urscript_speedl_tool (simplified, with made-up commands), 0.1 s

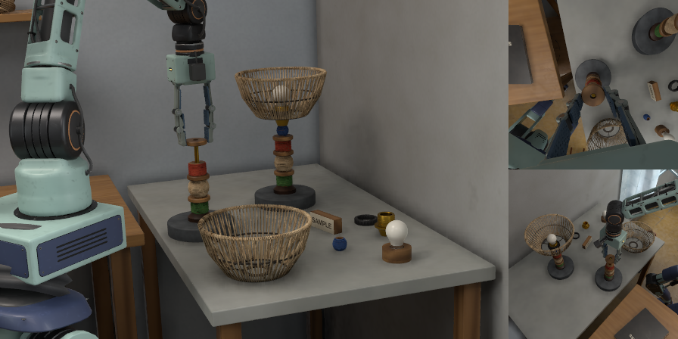R -150 376 1886, 0 100 0, 91 0 42, 51. Base. Camera 1350, -1 24 97, 100 4 0

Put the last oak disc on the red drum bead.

speedl(in_tool([0.000, 0.000, 0.076, 0.00, 0.00, 0.00]), a=5)
rq_move(179)
set_base([0.000, 0.000, 0.00])
